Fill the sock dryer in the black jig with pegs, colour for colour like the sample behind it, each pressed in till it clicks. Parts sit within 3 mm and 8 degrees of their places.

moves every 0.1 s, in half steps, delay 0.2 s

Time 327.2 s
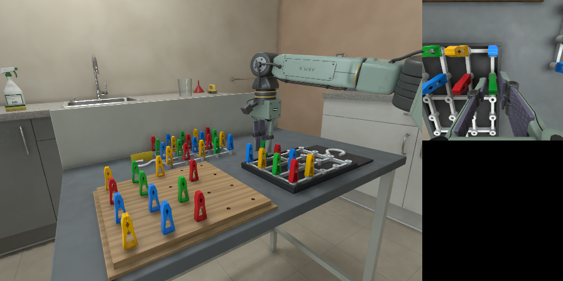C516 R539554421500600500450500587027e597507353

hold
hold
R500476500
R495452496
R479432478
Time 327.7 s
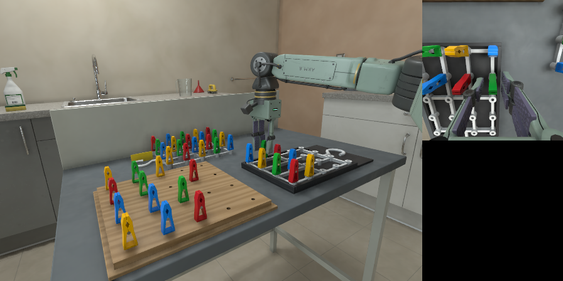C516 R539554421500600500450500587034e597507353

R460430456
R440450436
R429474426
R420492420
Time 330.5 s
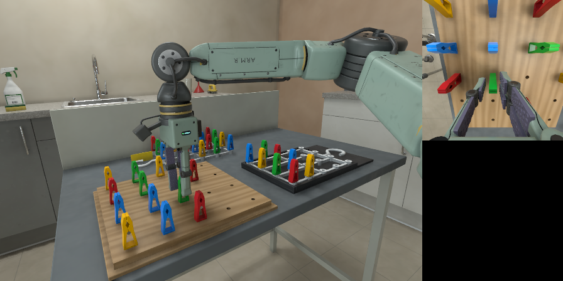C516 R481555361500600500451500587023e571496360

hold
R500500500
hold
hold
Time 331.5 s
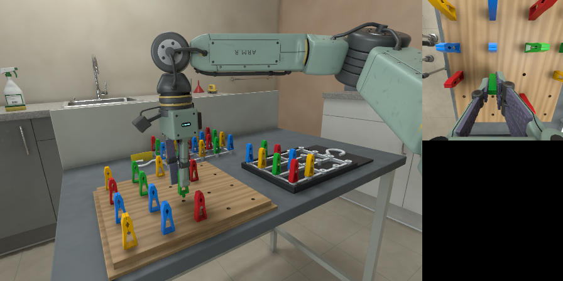C516 R482549361500600500450500587012e571494359

R580440526
R595464532
R600482534
R602494537
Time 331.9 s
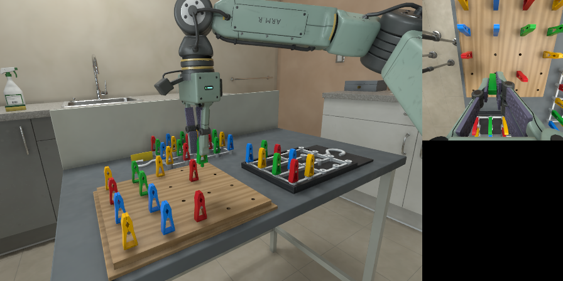C516 R495534365500600500451499587012e581489354

R602500537
R602500535
R602500535
R602500535e563502450
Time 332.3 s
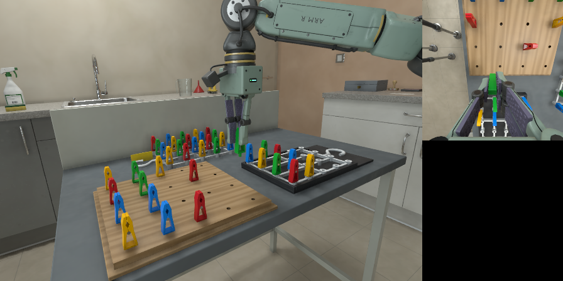C516 R516532373500600500450500587012e598493347

R600500534e558488444
R602500535e552496448
R602502535e546512456
R602504535e541514458
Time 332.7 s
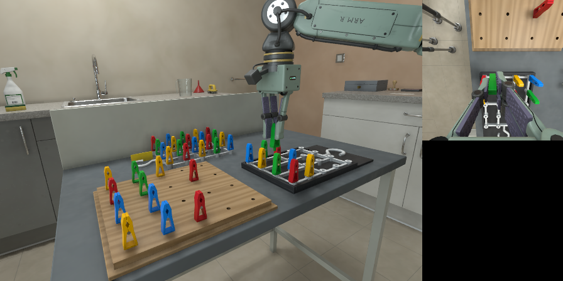C516 R538532380500600500450500587012e612494337

R602508535e535494452
R598518536e529492456
R590532533
R568558523
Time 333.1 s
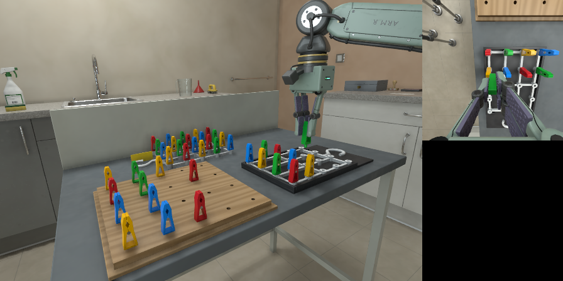C516 R560534388500600500450500587012e621496327

R543576516
R519568508
R506546502
R498522499
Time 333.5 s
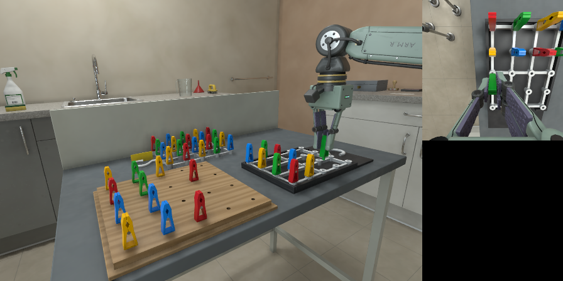C516 R573546392500600500451500587012e626501322

hold
hold
R500498500
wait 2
R502506501
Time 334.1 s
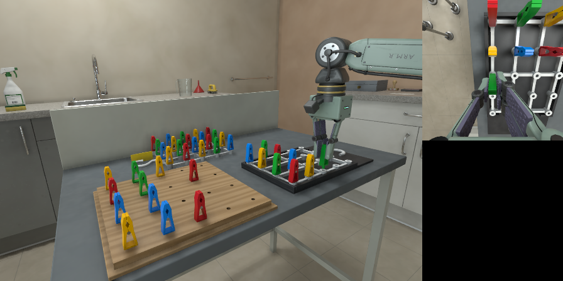C516 R573550392500600500450500587012e627504322

R502514501
R502524501
R500528500
R500522500
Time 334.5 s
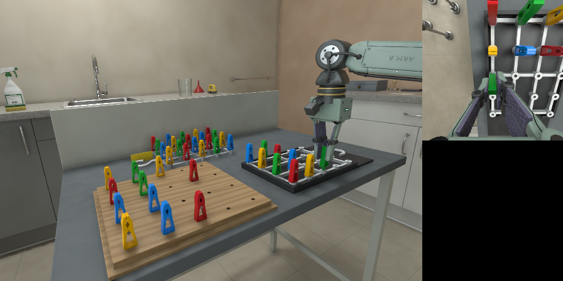C516 R573552392500600500450500587012e628505322

hold
R500504500
R500496500
R500494500
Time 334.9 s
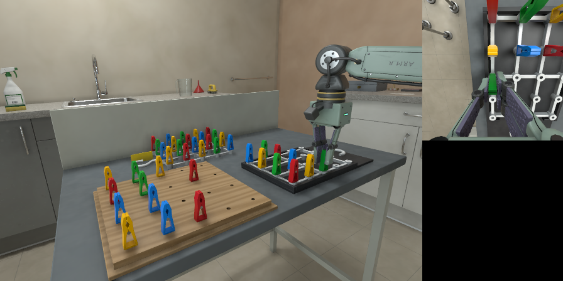C516 R573555392500600500451500587012e628506322

hold
hold
R500498500
hold
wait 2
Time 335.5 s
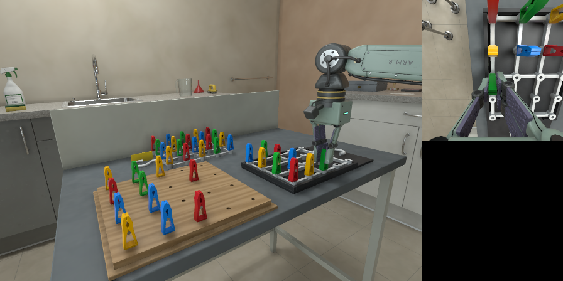C516 R573554392500600500450500587012e628506322

R500502500
R500504500500500500522
R500504500
hold
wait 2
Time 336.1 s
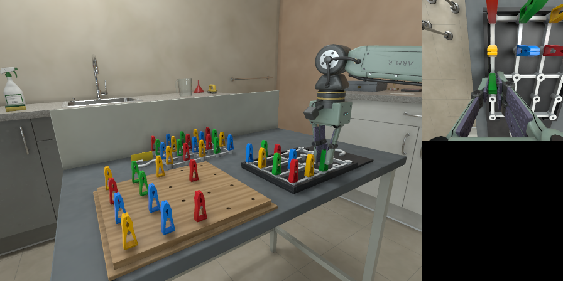C516 R573554393500600500451500587016e628506322

hold
hold
hold
R500478500
R496456498
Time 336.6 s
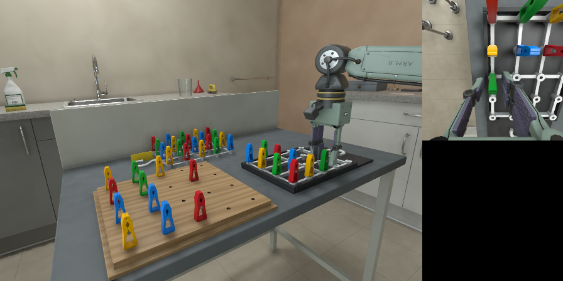C516 R573554392500600500450500587034e628506322

R475436498
R451432497
R424448495
R405470494
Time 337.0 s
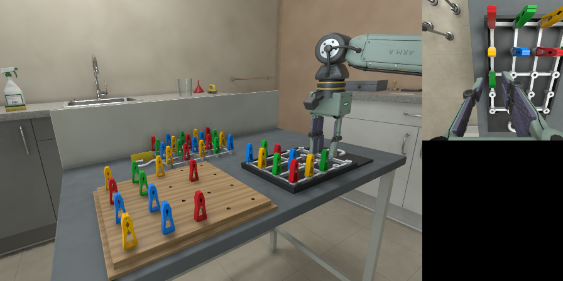C516 R571546392500600500451500587034e626502322

R395488492
R393498491
R393500491
R395500494
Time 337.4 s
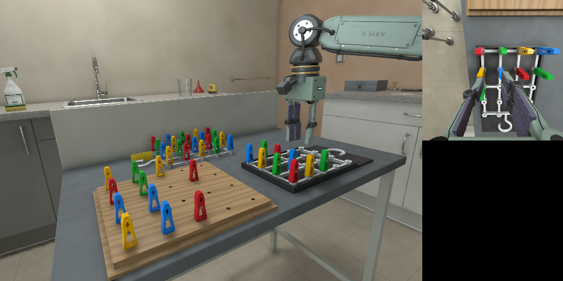C516 R553539391500600500451500587034e618496331

R393500493
R393502491
R393500491
R397500493
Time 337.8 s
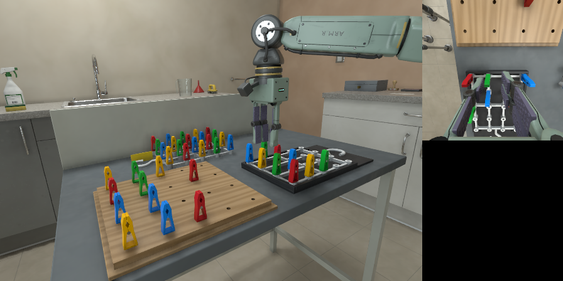C516 R531539389501600500451500587034e605493342

R393500493
R395500494
R397504493
R402508492
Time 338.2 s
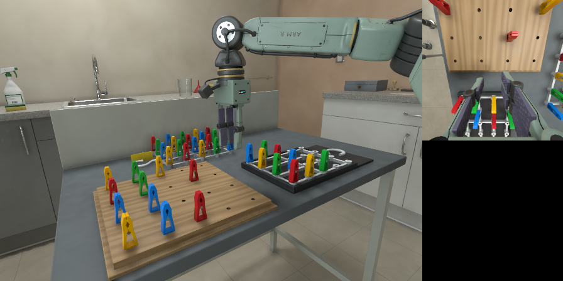C516 R505539388501600500451501587034e585490353

R422516494
R450520497
R477514497
hold
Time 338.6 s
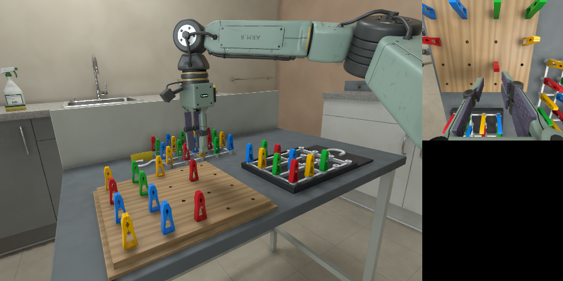C516 R488540386501600500450501587034e573490357

hold
hold
R499524502
R499546502
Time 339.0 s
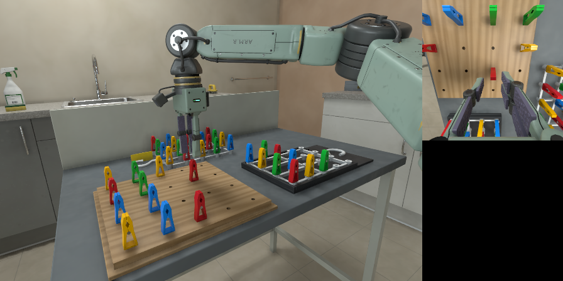C516 R485542386500600500451500587034e570491358

R500558500
R501552498499500502473
R500536500
R500518500
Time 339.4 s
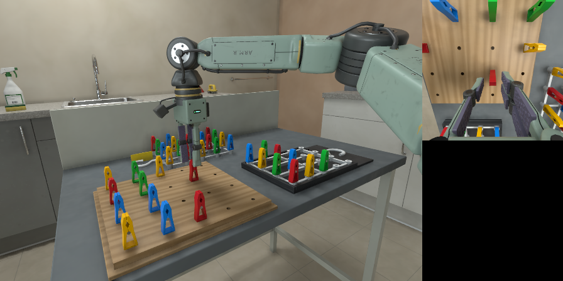C516 R485550386500600500451500587034e571495359

R500506500
hold
R500500500500500500491
R500500500
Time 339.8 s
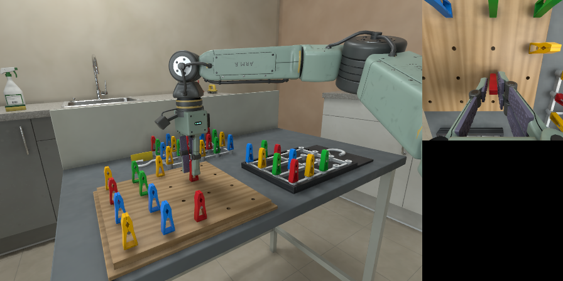C516 R485555386500600500450500587015e572497360

hold
hold
R500478500
R502454501
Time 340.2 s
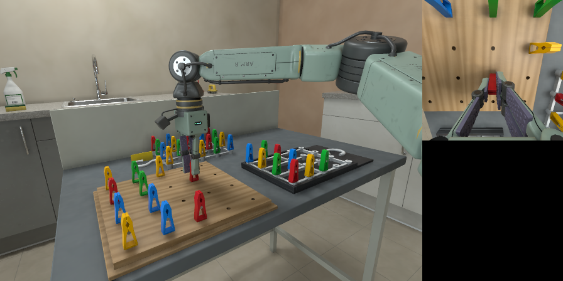C516 R485555386500600500450500587012e572497360

R514428503
R531416508
R556422512
R575440518
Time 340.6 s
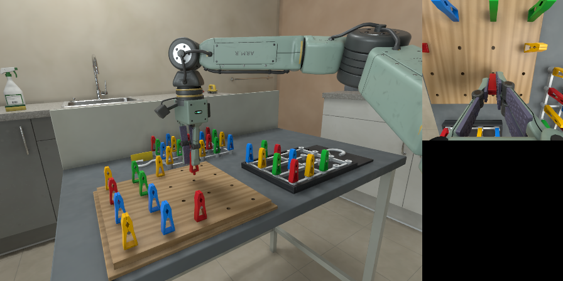C516 R486546386499600500450500587012e572493358

R592462523
R599480523
R603494523
R605498523
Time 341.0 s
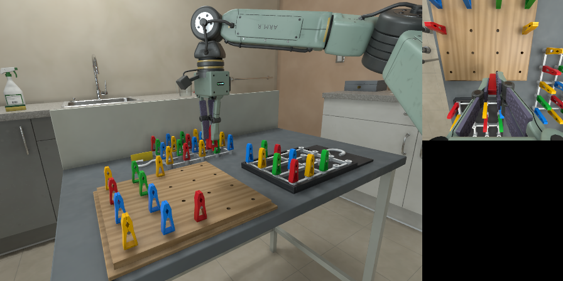C516 R501533390499600500450500587012e583489353

R605502523
R602500524e558504463
R604500525
R605500523501500498500
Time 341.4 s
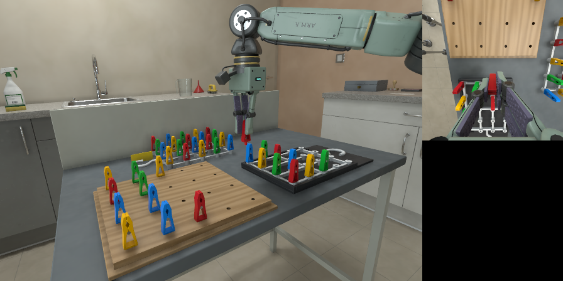C516 R523532395499600500450500587012e598491346

R605504523
R603510523
R599520523
R590534522
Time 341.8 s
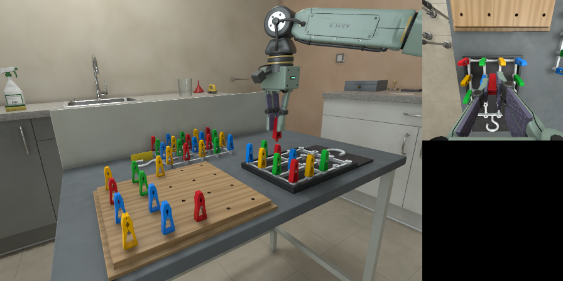C516 R545532400499600500450500587012e609493339

R569560517
R543576511
R519568506
R504544500
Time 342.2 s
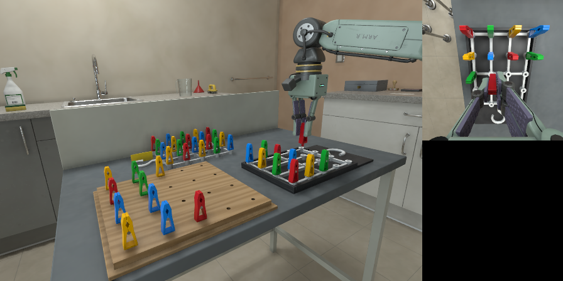C516 R564540404499600500450500587012e617498333

R501520498
R500508500
hold
hold
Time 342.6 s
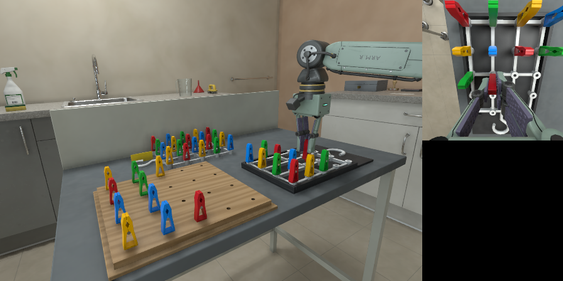C516 R566550404500600500450500587012e619503332

R498506499
R500514500
R500524500
R500528500
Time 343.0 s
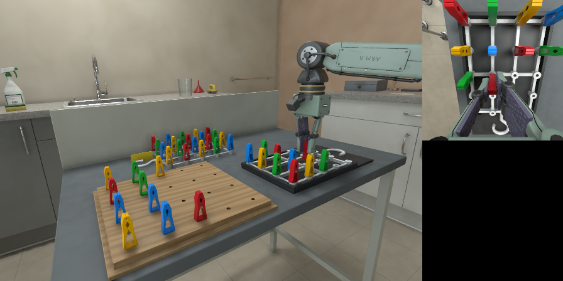C516 R566551404500600500450500587012e619504333

R500524500
R500518500
R500504500
R500496500
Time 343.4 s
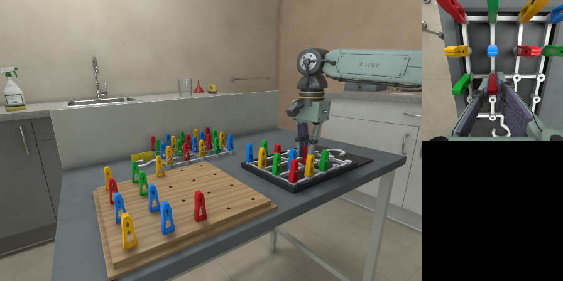C516 R566555405500600500450499587012e620506333

R500494500
hold
hold
hold
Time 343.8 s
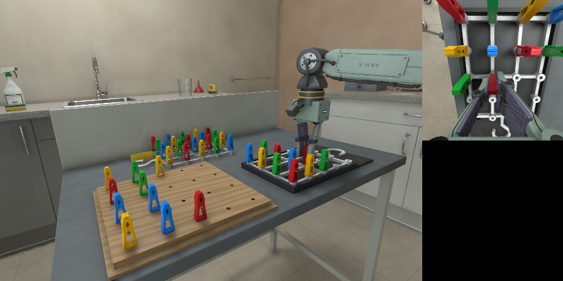C516 R566554405500600500450500587012e620505333

R500500500
R500504500500500500522
hold
hold
hold
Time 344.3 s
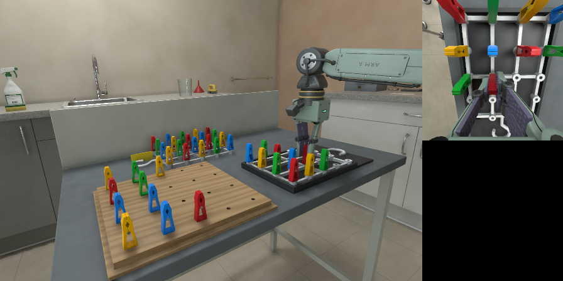C516 R566554405500600500450500587013e620505333

hold
hold
hold
hold
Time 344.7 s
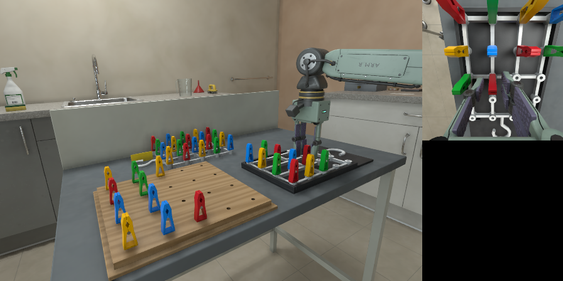C516 R566555405500600500450500587034e620506333

R500478500
R497454497
R477434486
R453432477
R430448465
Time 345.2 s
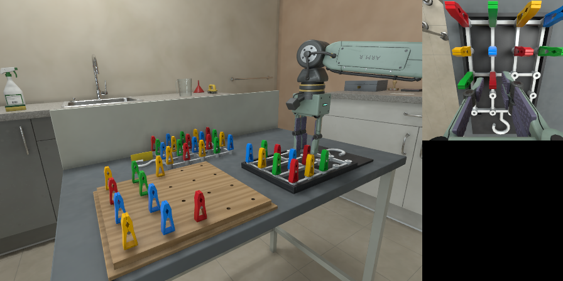C516 R566548404500600500450500587034e619503333

R414470456
R407490451
R406498451
R404500450
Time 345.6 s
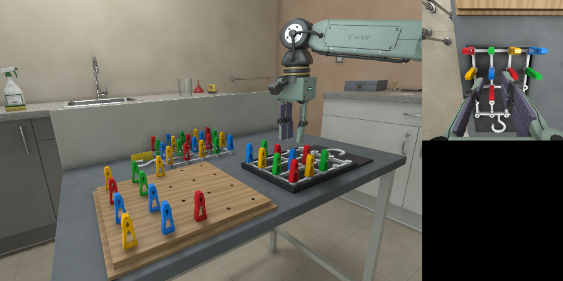C516 R550539396500600500450500587034e615497334

R406500451
R406500451
R404500450
R407500451
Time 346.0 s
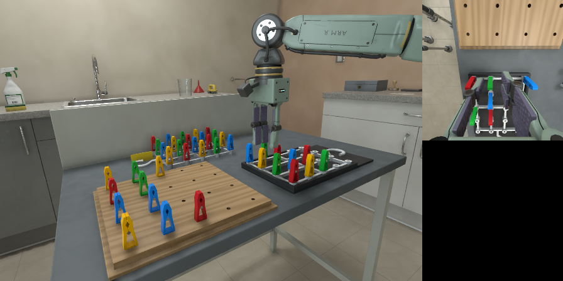C516 R530539386500600500450500587034e608493340

R408500450
R404500450
R406500451e433508542
R406500451e426514543
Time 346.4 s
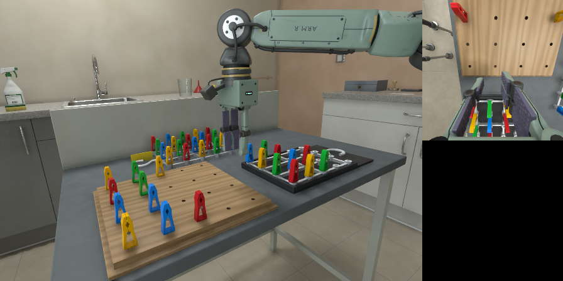C516 R510539375500600500450500587034e597489346

R407502451
R404500450
R407500451
R407504451e411518528
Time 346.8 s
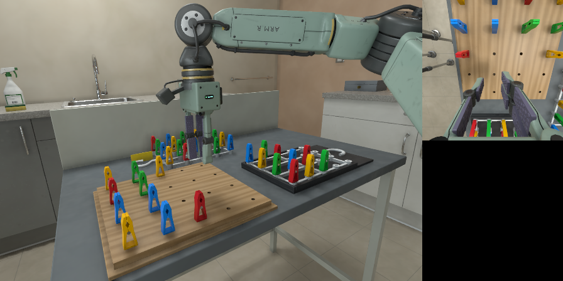C516 R490539365500600500450500587034e581489354

R412508456e413528527
R431516463
R455518477
R479514489
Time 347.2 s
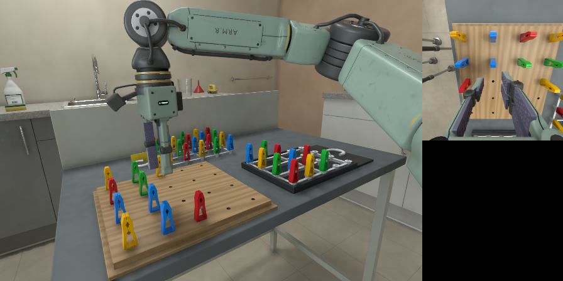C516 R471540355500600500450500587034e562491359

R493506497
hold
hold
R502522501
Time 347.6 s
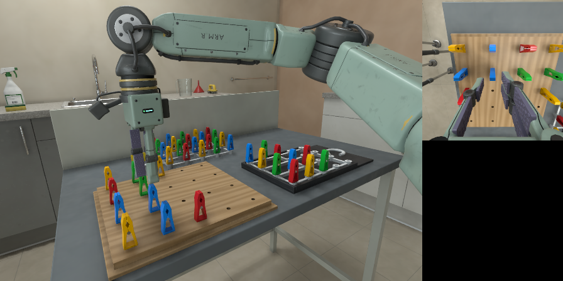C516 R467542352500600500450500587034e556492360

R500546500
R500558500
R500554500500500500473
R500538500
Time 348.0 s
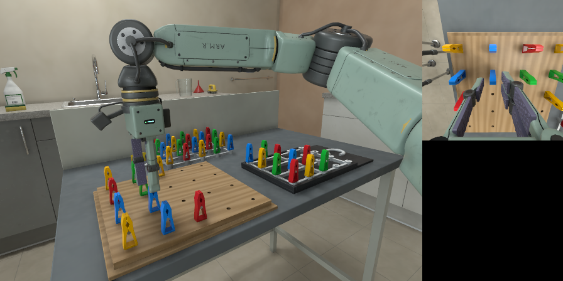C516 R467549352500600500450500587034e557494361

R500518500
R500506500
hold
hold
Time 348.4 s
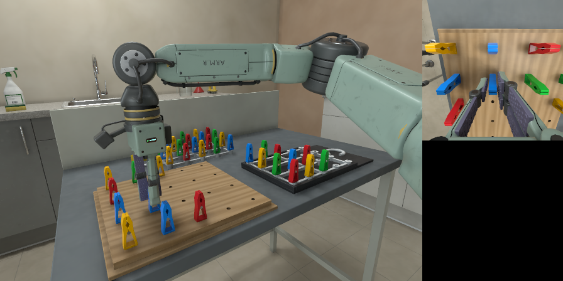C516 R467555352500600500450500587015e557497362

hold
hold
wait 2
R500478500
R504452502
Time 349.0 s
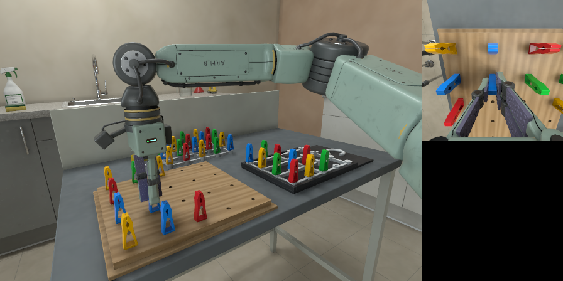C516 R467555352500600500450500587012e557497362

R513424510
R528412520
R552418536
R573442549
